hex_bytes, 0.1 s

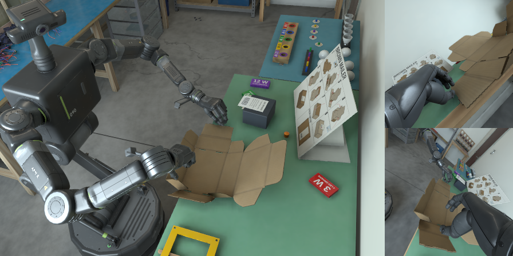R -114 839 659, 4 99 10, 42 -11 90, 45, tips 15 16 125, 24 77 125, 6 77 125, -10 40 66, -22 39 60. L 41 1004 1031, 50 75 -43, -56 66 51, 8, tips 15 -35 124, 24 -58 126, 6 -58 125, -10 -40 66, -22 -39 59. Base. Camera 1825, -6 70 71, 100 9 0

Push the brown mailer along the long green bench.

800800800800800800863800800800800800800800800800800800800800800800800800800800800800E44800800800800800800800800800800800800800800800800800800
